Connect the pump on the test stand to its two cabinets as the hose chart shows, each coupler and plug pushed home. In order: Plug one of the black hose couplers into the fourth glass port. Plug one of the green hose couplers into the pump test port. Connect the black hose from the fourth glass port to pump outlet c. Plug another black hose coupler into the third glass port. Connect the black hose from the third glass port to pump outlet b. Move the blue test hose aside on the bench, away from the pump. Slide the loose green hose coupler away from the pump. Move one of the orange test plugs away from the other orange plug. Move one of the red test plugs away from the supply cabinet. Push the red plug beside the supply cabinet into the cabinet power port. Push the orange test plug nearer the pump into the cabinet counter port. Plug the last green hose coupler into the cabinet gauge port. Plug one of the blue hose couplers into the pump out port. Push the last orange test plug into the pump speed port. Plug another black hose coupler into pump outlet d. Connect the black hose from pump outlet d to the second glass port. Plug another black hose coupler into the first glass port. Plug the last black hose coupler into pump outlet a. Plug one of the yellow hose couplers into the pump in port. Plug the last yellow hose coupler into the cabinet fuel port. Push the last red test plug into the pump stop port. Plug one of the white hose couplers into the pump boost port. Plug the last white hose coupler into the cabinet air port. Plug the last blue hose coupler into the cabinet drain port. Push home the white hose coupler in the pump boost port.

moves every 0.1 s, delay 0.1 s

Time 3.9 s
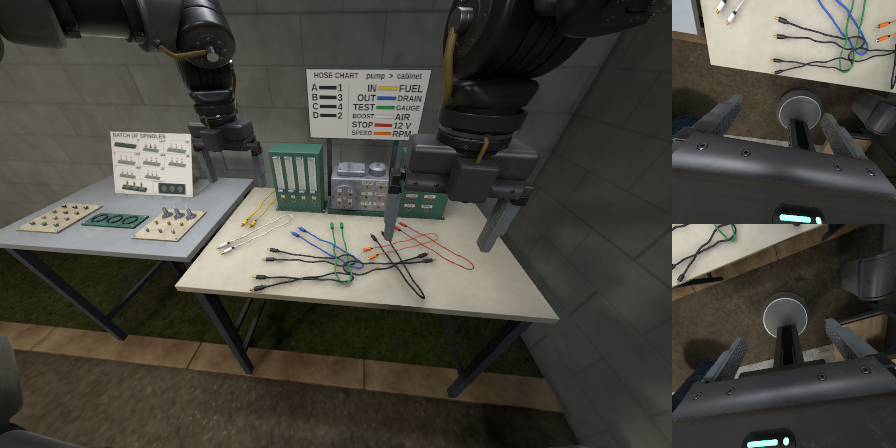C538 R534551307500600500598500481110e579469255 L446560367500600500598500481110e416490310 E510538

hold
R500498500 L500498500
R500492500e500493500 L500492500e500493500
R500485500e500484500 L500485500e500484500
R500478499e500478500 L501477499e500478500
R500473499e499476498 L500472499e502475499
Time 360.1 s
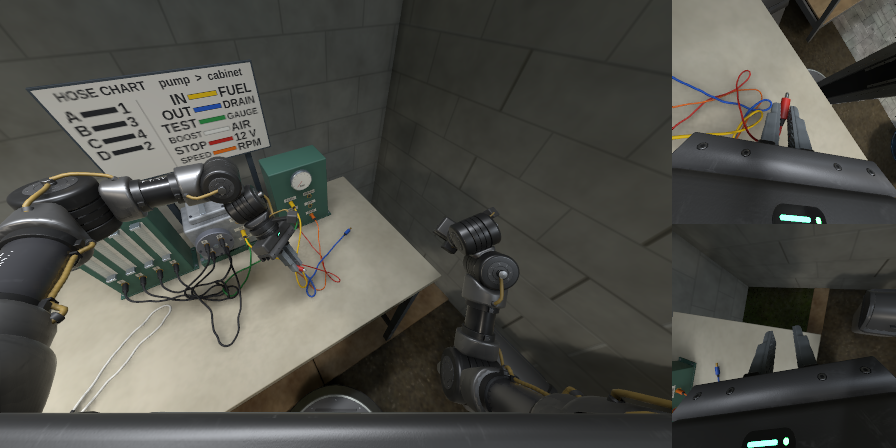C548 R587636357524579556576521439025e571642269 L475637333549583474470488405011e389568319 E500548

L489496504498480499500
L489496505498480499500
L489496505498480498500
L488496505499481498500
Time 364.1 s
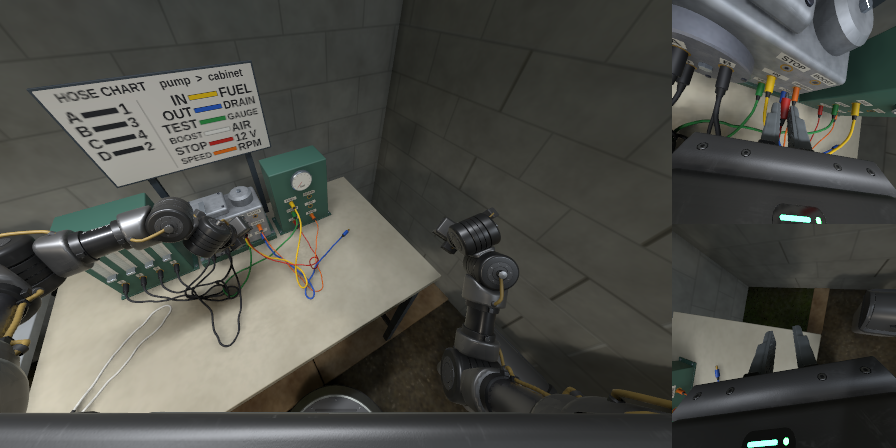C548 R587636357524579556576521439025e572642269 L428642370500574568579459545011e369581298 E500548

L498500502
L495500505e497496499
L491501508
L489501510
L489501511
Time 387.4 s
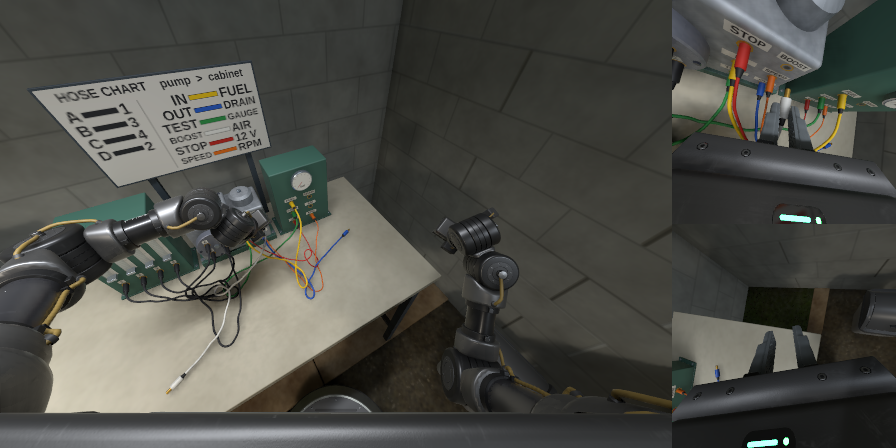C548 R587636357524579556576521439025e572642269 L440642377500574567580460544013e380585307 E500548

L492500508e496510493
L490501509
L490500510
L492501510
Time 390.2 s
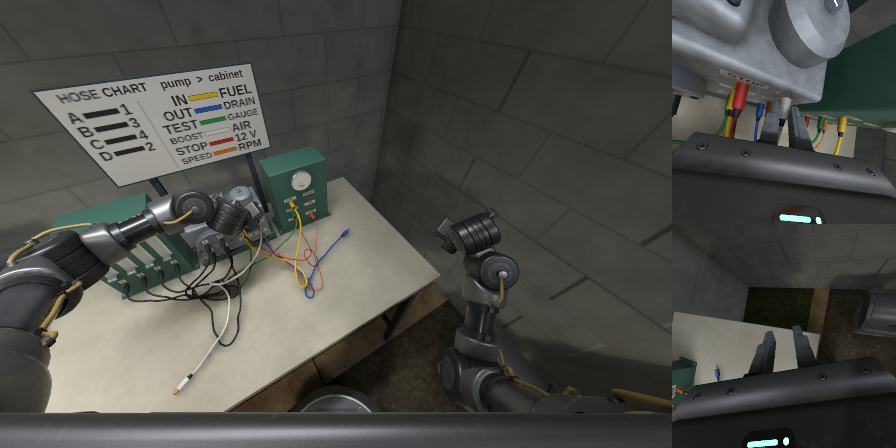C548 R587636357524579557576521439025e571642270 L433643387500574567580460545013e378587306 E500548

L493500513507496503500
L493500513505495502500
L493500513501495500500
L493500513499499499500
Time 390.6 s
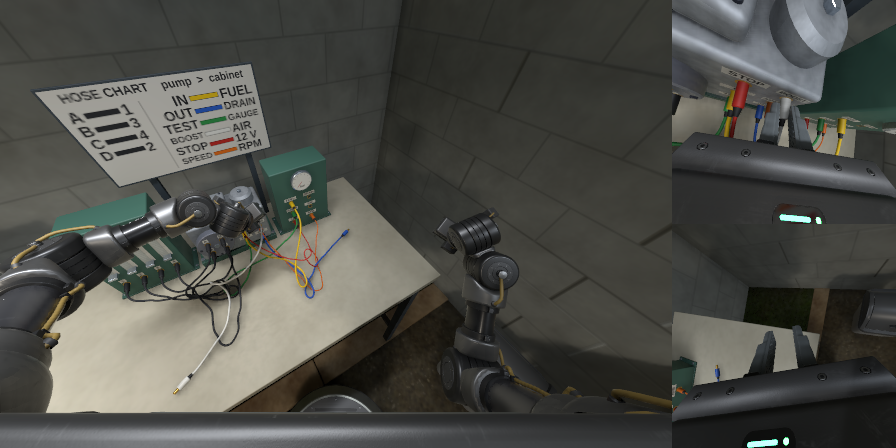C548 R587636357524579557576521439025e571642271 L433643387497572570579460546013e378589306 E500548

L493500513499503498500
L492500512499505498500
L492500512499504498500
L493500512498501499500
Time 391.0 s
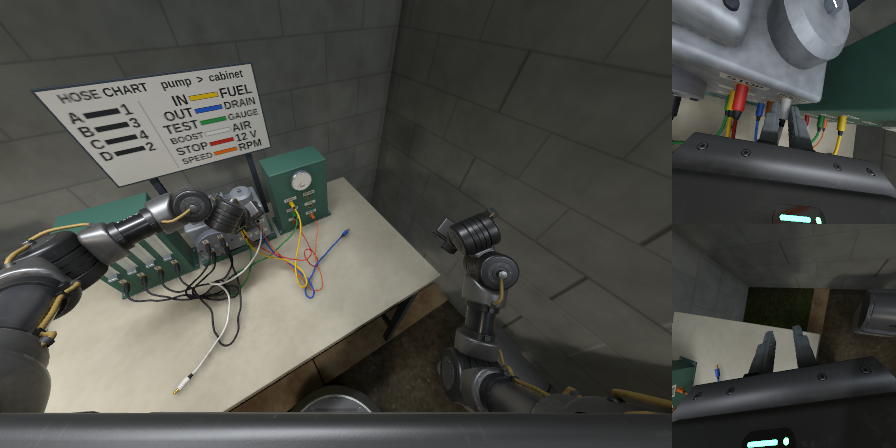C548 R587636357524579557576521439025e571642270 L433643387503575566581459543013e378587306 E500548

L493499512499498499500
L493499512502496500500
L493500512505496502500
L493500512506496503500
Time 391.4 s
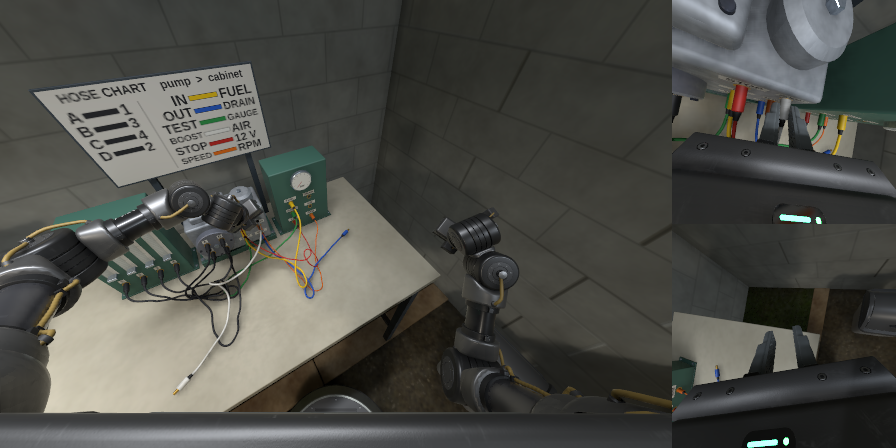C548 R587636357524579557576521439025e571642270 L433643387504577563580460544013e378586306 E500548

L493500512506496503500
L493500512505496502500
hold
hold
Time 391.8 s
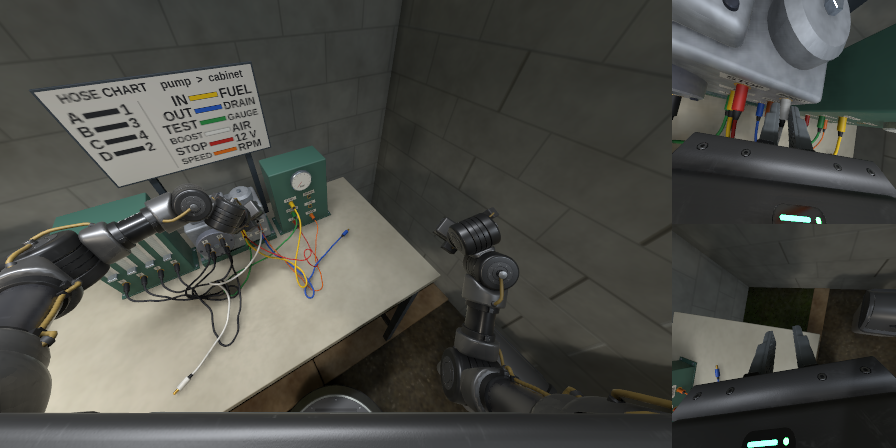C548 R587636357524579557576521439025e571642270 L433643387501575566580460544013e378587306 E500548

L496500507
L499500503502498501500e499498501
L500500500
L501500498501500500500
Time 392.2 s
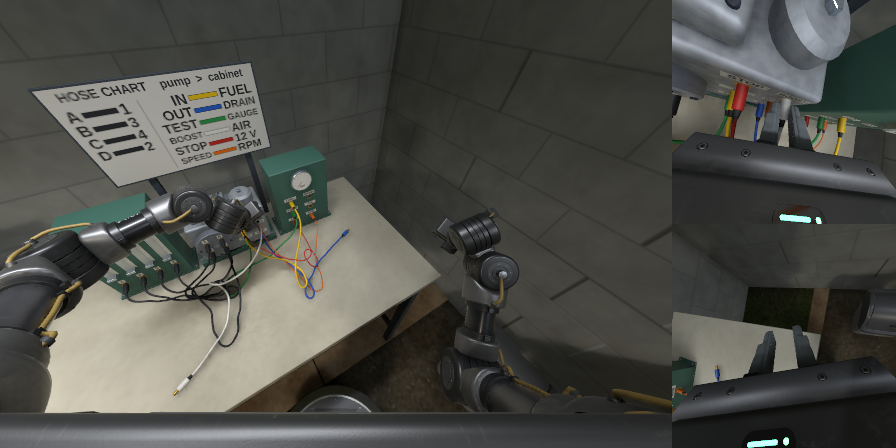C548 R587636357524579556576521439025e571642269 L433643386500574567580459545013e378587305 E500548

hold
hold
hold
Le504512497
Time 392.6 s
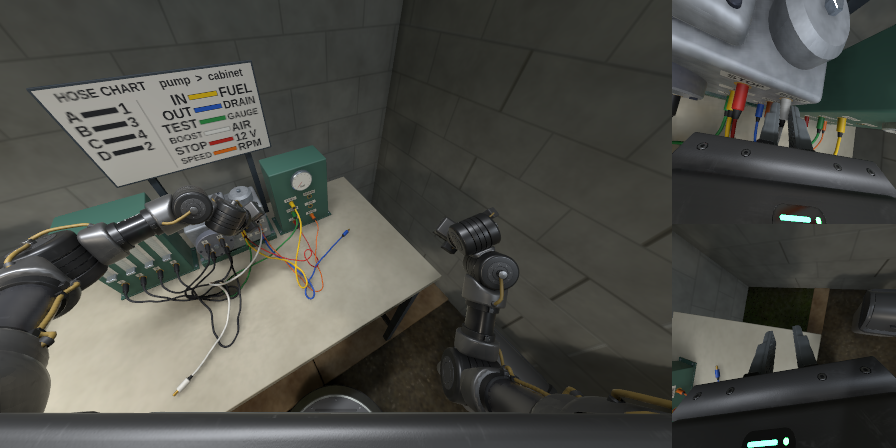C548 R587636357524579556576521439025e572642269 L433643386500574568580459544013e378587305 E500548

L502500498e507524492
Le511536488
Le513537487
Le514532489
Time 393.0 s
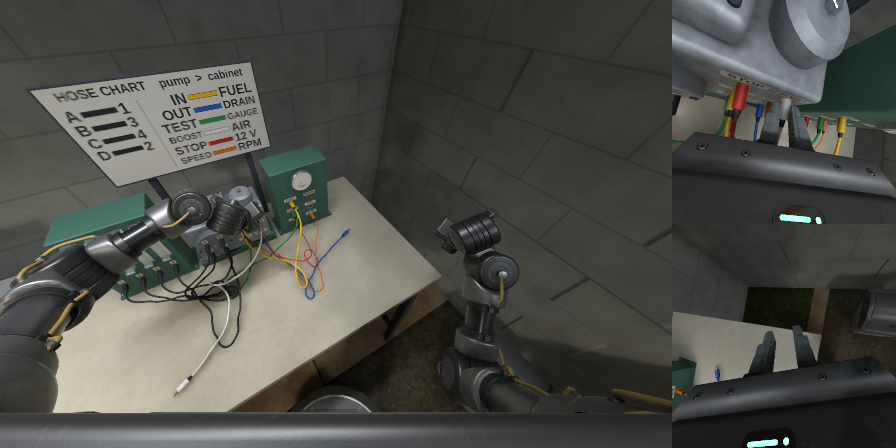C548 R587636356524579556576521439025e572642268 L434642385500574568580459545013e380594302 E500548

Le517532489
Le519532489
Le522532488
Le524530489
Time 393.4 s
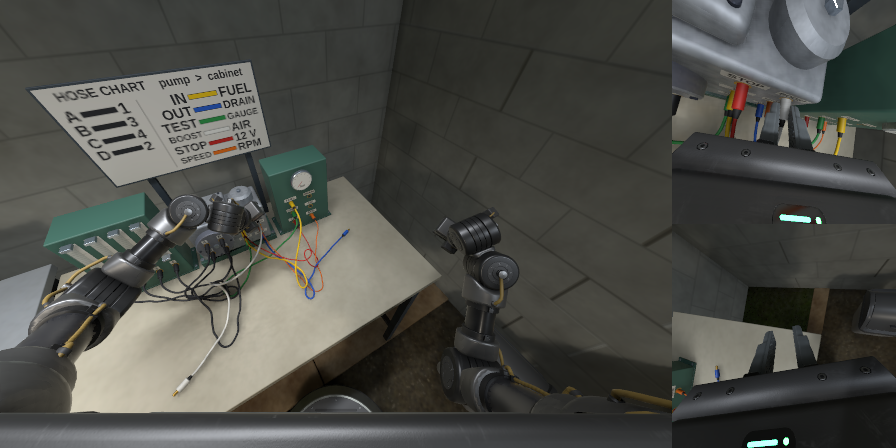C548 R587636356524579556576521439025e572642269 L433642385500574568580459545013e386607297 E500548

Le527529490
Le529528490
Le531527490
Le533525490
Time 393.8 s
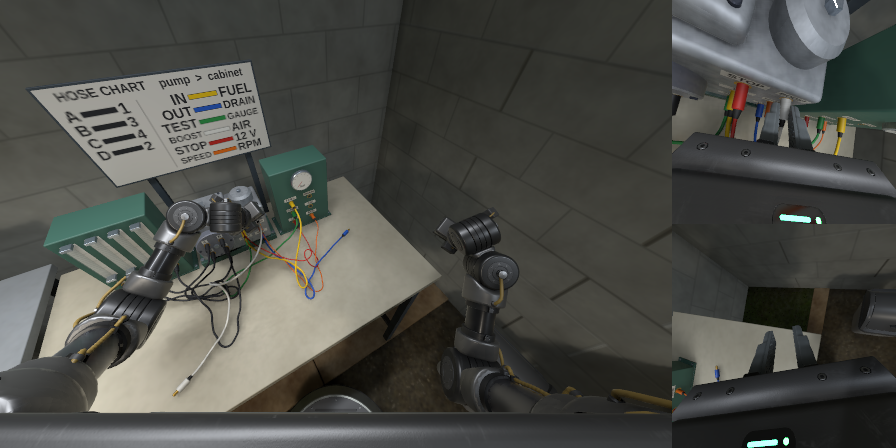C548 R587636356524579556576521439025e572642269 L433642385500574568580459545013e395619293 E500548

Le534523491
Le534520491
Le533518491
Le532516491
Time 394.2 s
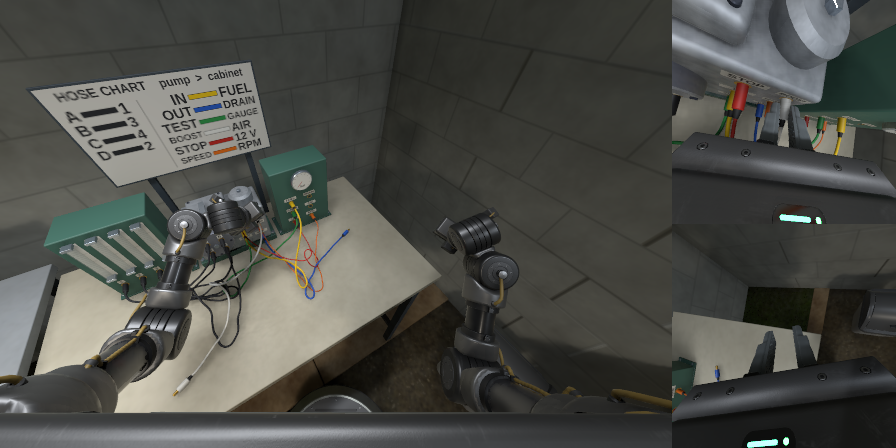C548 R587636356524579556576521439025e572642269 L433642385500573568580459545013e407628289 E500548

Le532515491
Le530513492
Le528511492
L501500498e526509492
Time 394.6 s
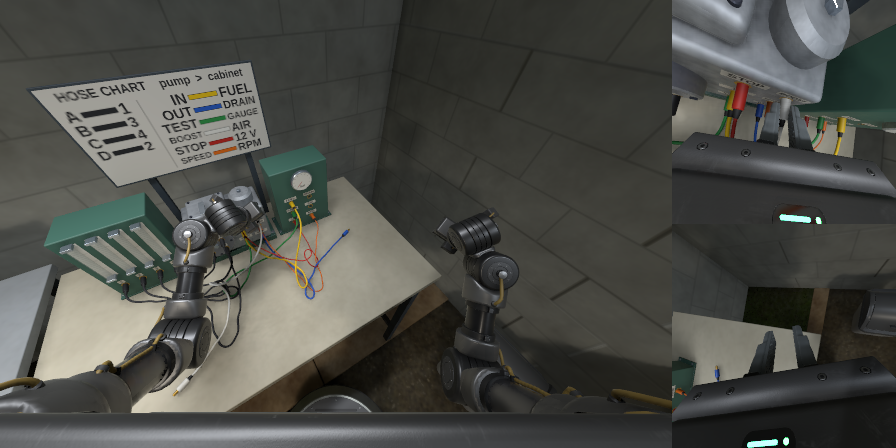C548 R587636356524579556576521439025e572642269 L433642385500573568580459544013e418633285 E500548

Le524508492
Le522507493
Le520506494
Le518505494
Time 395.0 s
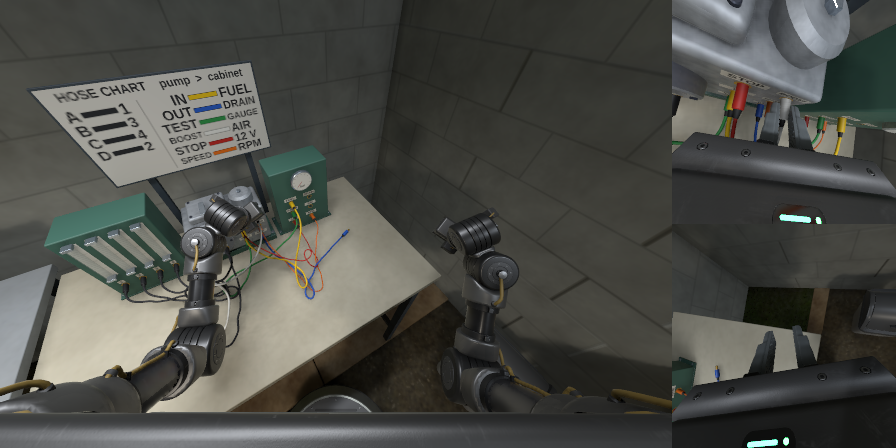C548 R587636356524579556576521439025e571642269 L433642386500573568580459544013e426636282 E500548

Le517504495
L501500499499500500512e515503497
Le509501499
L500498498
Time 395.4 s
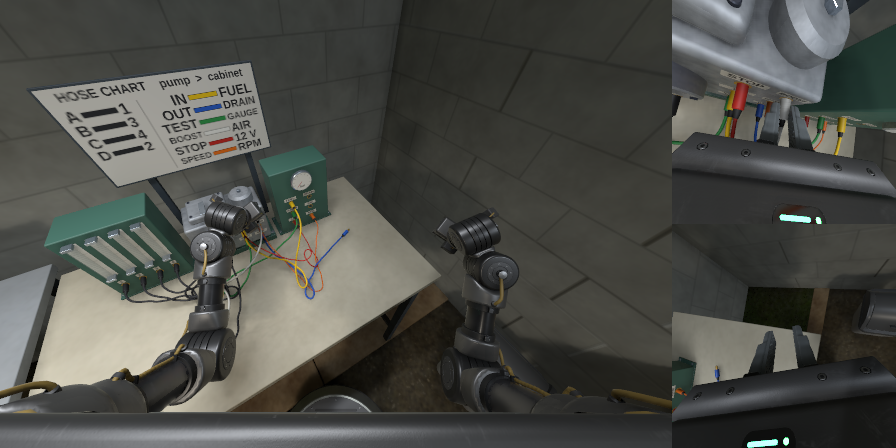C548 R587636357524579556576521439025e571642269 L433642386500574568580459545017e431638280 E500548

L500491493
L501483485
L502475476
L501471473
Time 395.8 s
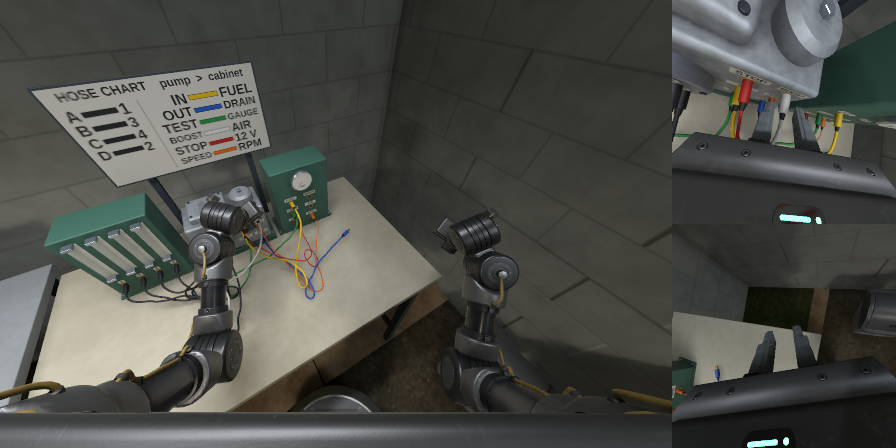C548 R587636356524579556576521439025e572642269 L433638381500574567580459545025e435638279 E500548

L501474476
L500482483
hold
L499497498
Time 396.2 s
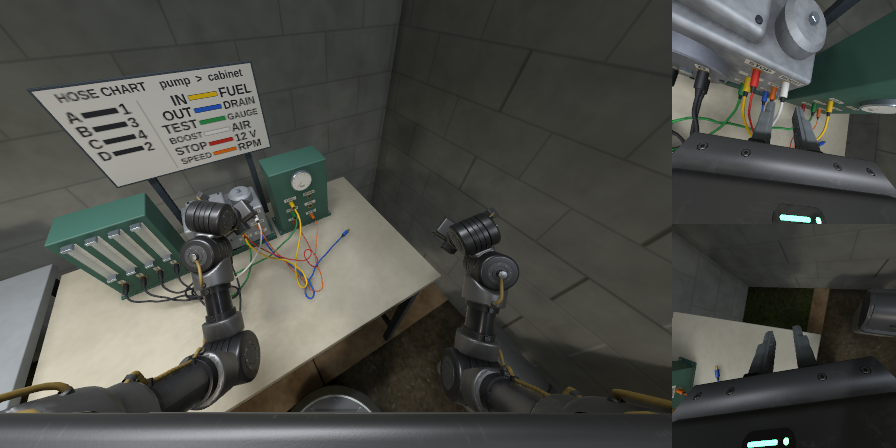C548 R587636357524579556576521439025e571642269 L433629373500574567580459544025e444638278 E500548

hold
hold
hold
B500500504
B500500514
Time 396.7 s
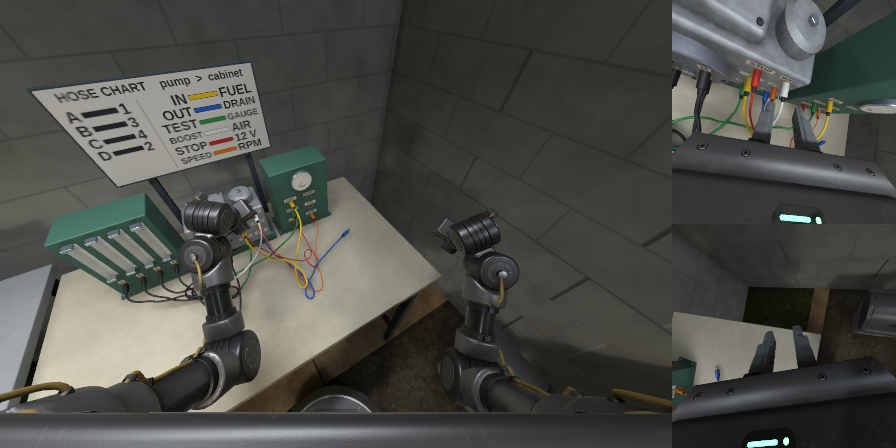C548 R587636357524579556576521439025e571642269 L434629373500574567580459545025e445638278 E500548

B500500526
L498501500 B500500538
R498499501 B500500548
L498500499 B500500557
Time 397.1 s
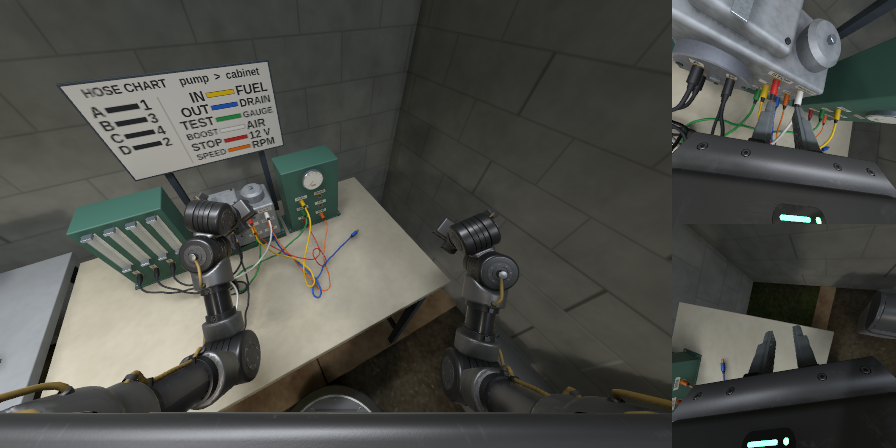C548 R587636357524579556576521439025e571642269 L433629373500574567580460545025e445638278 E500548

R499500500 B500500564
R499500500 B500500570
B500500576
B500500577
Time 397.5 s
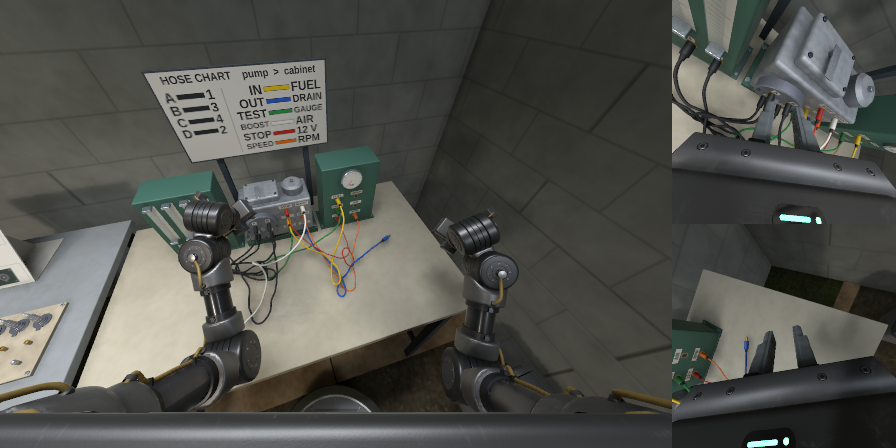C548 R586636357524579556576521439025e571642269 L433629373500574567580459545025e445638278 E500548

L499500500 B500500578
B500500578
B500500575
R500500499 B500500571
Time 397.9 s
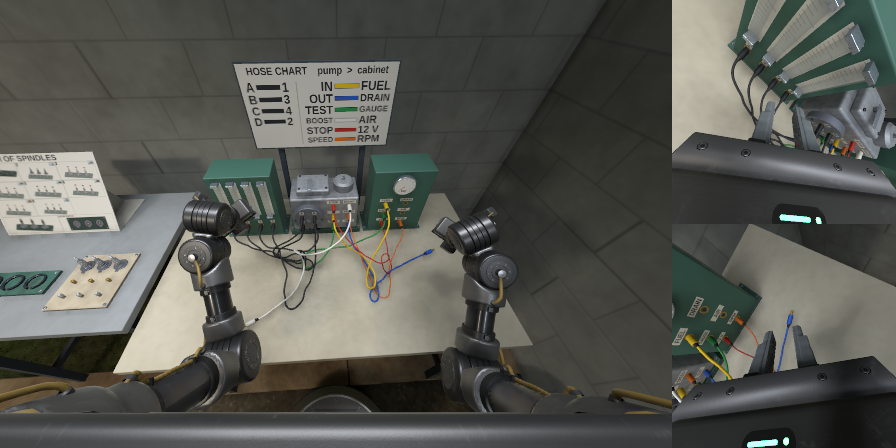C548 R587636357524579556576521439025e572642269 L433629373500574567580459545025e445638278 E500548

B500500564
B500500557
B500500548
B500500536
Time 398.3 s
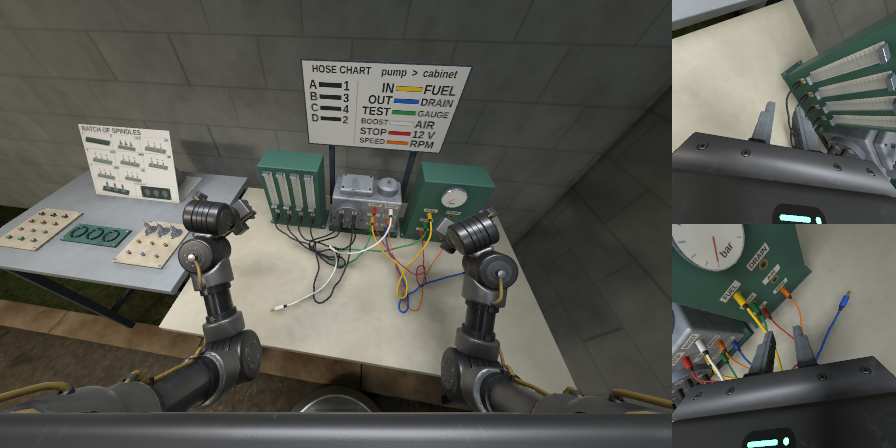C548 R586636357524579556576521439025e572642269 L433629373500574567580459545025e446638278 E500548

R502500499 L502500500 B500500527
B500500515
R502500499 L502500500
hold
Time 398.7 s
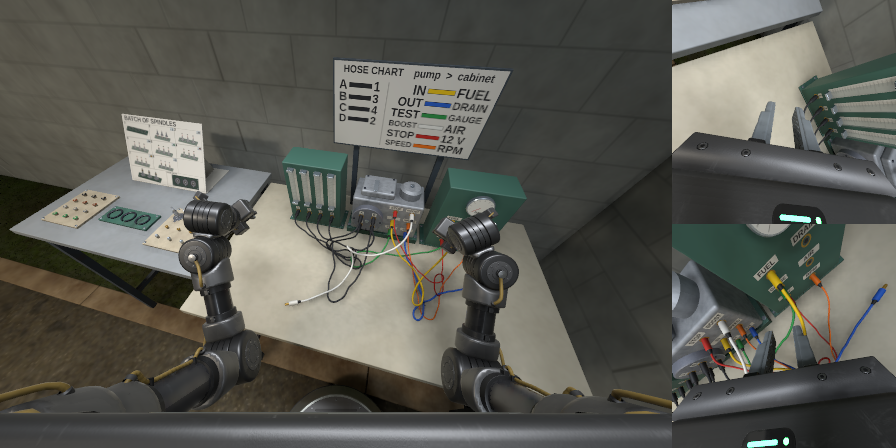C548 R587636357524579556576521439025e572642269 L433629373500574567580459545025e445638278 E500548

hold
hold
hold
R495499503500498499500
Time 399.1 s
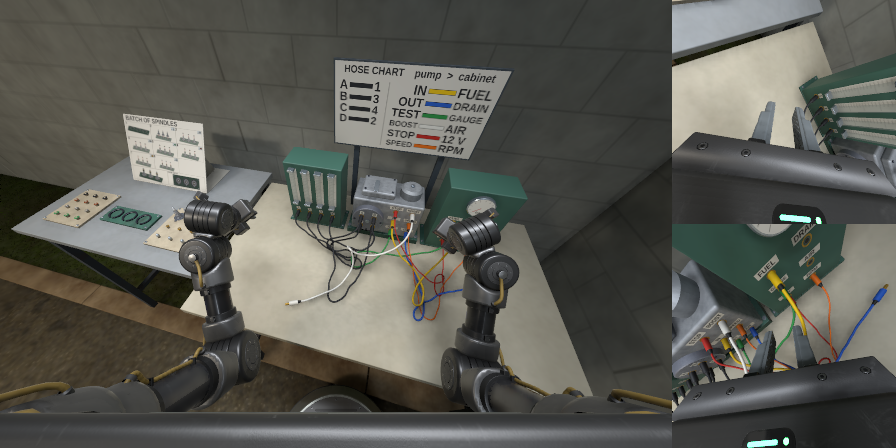C548 R587636357524579556576521439025e571642269 L434629373500574567580459545025e445638278 E500548

R490499506501496499500
R481498512502492498500
R473498517502488497500
R464497522503484497500
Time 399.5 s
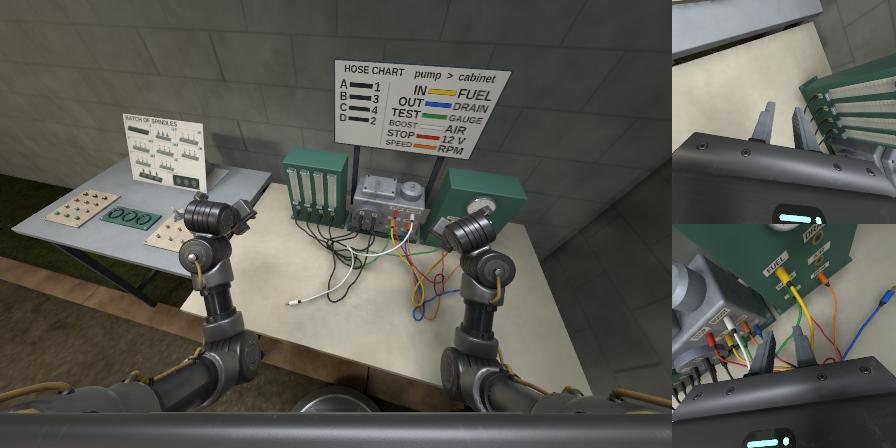C548 R583636359522578559580520443025e572642270 L433629373500574567580459545025e445638278 E500548

R459497525504481497500
R456497524504481496500
R454497521504481496500
R454497518504481496500
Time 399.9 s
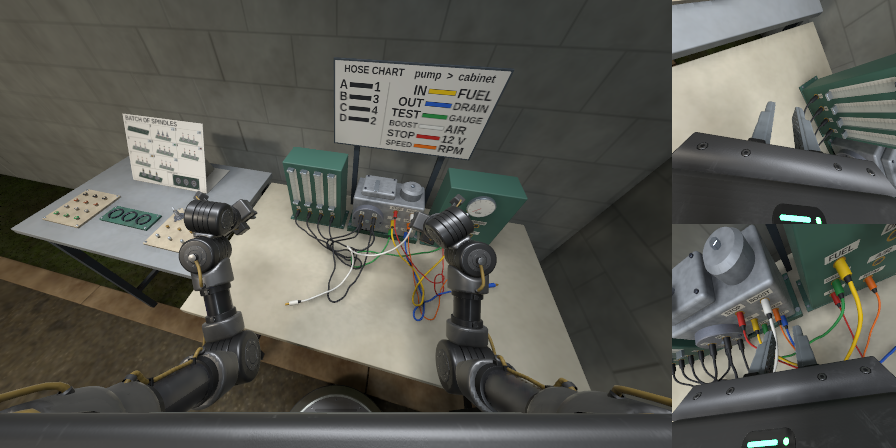C548 R568635368511574566592518465025e570640274 L434629373500574567580459545025e445638278 E500548

R453498516504480497500
R452498515505480497500
R451499512504480497503
R452500509504481496500
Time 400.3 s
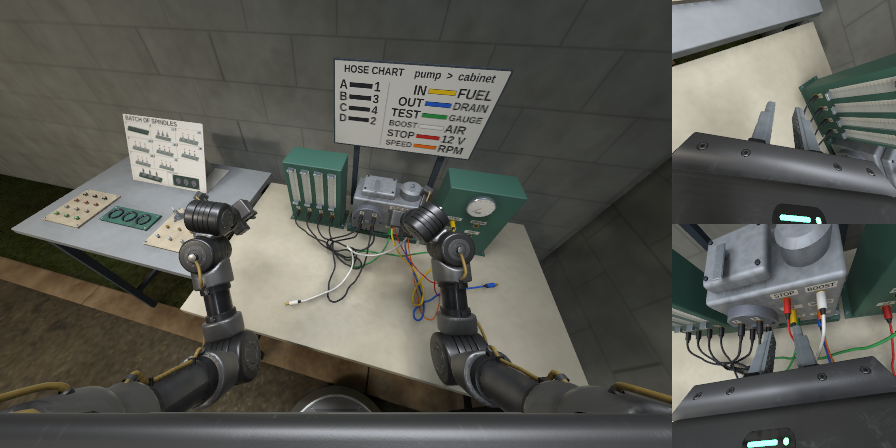C548 R549634376496570571599514492025e568638278 L433629373500574567580459545025e445638278 E500548

R452500507504481497500e493494511
R452501504504480497500e493494511
R452502502503480497500
R452503499503480496500
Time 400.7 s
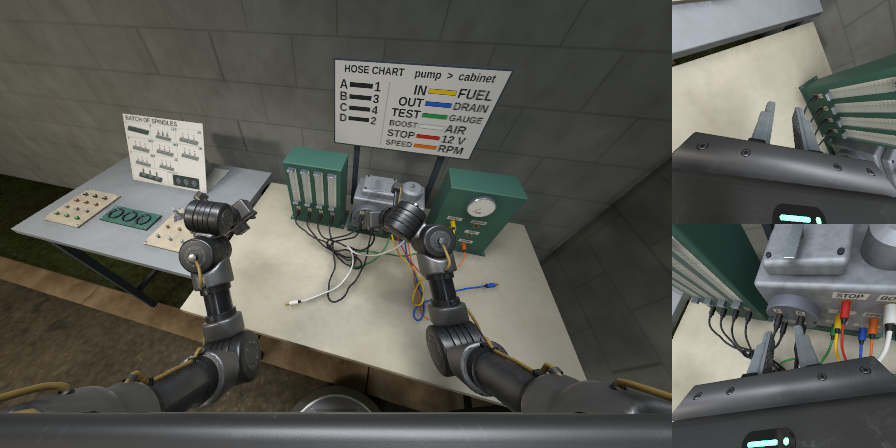C548 R530634379481567571598508518028e565636283 L433629373500574567580459545025e445638278 E500548

R453504496503480497500
R454504494503480497500
R456506492502481497500
R456507489502480496500
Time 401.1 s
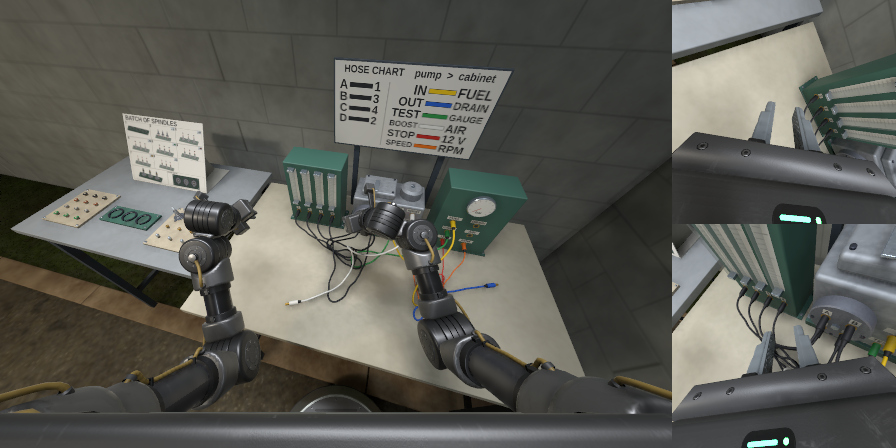C548 R511635378465566567589502545028e561634286 L434629373500574567580459545025e445638278 E500548

R457508487502480496500
R460509485502480497500
R462511483501481497503
R464512481501481497500
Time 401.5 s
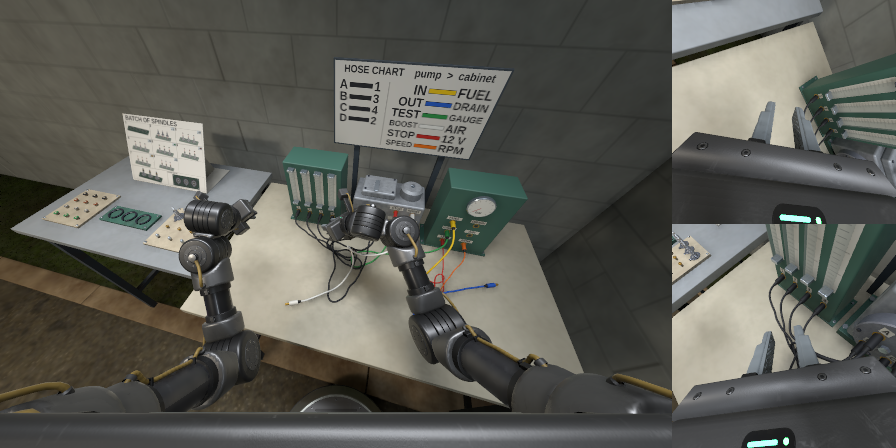C548 R493639373452566557574496567028e557632289 L434629373500574567580459545025e445638278 E500548

R466512479501480496500
R468514477500480496500
R470515475500480496500
R474517474499480496500
